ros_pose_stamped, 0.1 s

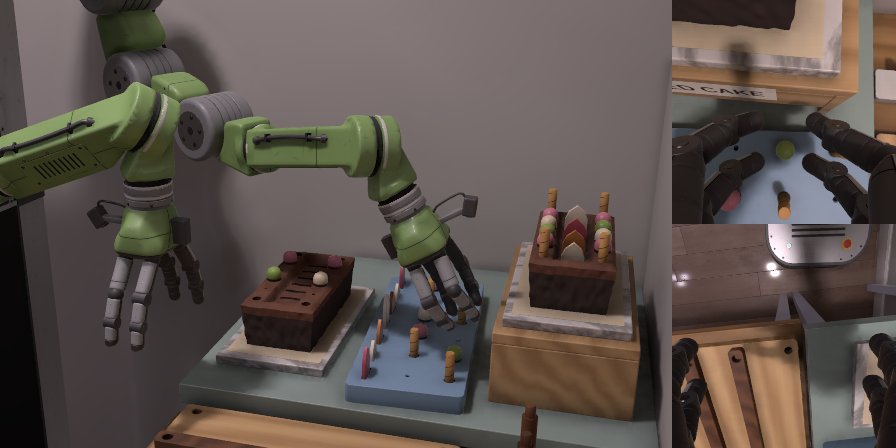R 339 -154 116, 0 0 -100, 0 100 0, 126, tips 18 -74 147, 18 74 147, -18 74 147, -18 -74 147. L 693 33 102, 50 7 -86, 14 -99 0, 31, tips 18 24 147, 18 -23 146, -18 -23 146, -18 23 146. Base. Camera 919 -1035 587, -34 89 -32, 93 36 0
right_pose: {position: {x: 0.3385, y: -0.1540, z: 0.1163}, orientation: {x: 0.000, y: -1.000, z: 0.000, w: 0.001}}
right_gripper: {position: 0.1261}
right_thumb: {thumb_x: 0.0184, thumb_y: -0.0738, thumb_z: 0.1467}
right_index: {index_x: 0.0184, index_y: 0.0736, index_z: 0.1467}
right_middle: {middle_x: -0.0184, middle_y: 0.0736, middle_z: 0.1467}
right_ring: {ring_x: -0.0184, ring_y: -0.0736, ring_z: 0.1467}
left_pose: {position: {x: 0.6930, y: 0.0335, z: 0.1018}, orientation: {x: -0.963, y: -0.068, z: -0.260, w: 0.020}}
left_gripper: {position: 0.0313}
left_thumb: {thumb_x: 0.0184, thumb_y: 0.0239, thumb_z: 0.1469}
left_index: {index_x: 0.0184, index_y: -0.0234, index_z: 0.1465}
left_middle: {middle_x: -0.0184, middle_y: -0.0233, middle_z: 0.1462}
left_ring: {ring_x: -0.0184, ring_y: 0.0234, ring_z: 0.1463}
base: {forward: 0.0000, left: 0.0000, turn_left: 0.000}

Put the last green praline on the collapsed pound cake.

right_pose: {position: {x: 0.3380, y: -0.1537, z: 0.1165}, orientation: {x: 0.000, y: -1.000, z: 0.000, w: 0.001}}
left_pose: {position: {x: 0.6997, y: 0.0312, z: 0.1009}, orientation: {x: -0.959, y: -0.065, z: -0.276, w: 0.021}}
left_gripper: {position: 0.0315}
left_thumb: {thumb_x: 0.0184, thumb_y: 0.0240, thumb_z: 0.1469}
left_index: {index_x: 0.0184, index_y: -0.0242, index_z: 0.1464}
left_middle: {middle_x: -0.0184, middle_y: -0.0231, middle_z: 0.1462}
left_ring: {ring_x: -0.0184, ring_y: 0.0229, ring_z: 0.1465}
base: {forward: 0.0002, left: 0.0000, turn_left: 0.000}
